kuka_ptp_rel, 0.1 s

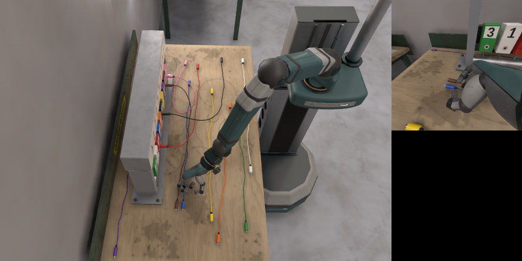R joints 55 60 95 -23 59, 477 -525 60, 65 -2 -76, -14 -99 -9, 13, tips 17 27 106, 17 67 108, 6 43 74. Torso joints 703. Base. Camera 991 -505 1340, -54 0 -84, 0 100 0

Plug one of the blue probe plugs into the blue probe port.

PTP_REL {A1 0.14, A2 0.69, A3 -0.61, A4 -0.54, A5 -1.57}
GRIP(13.1)
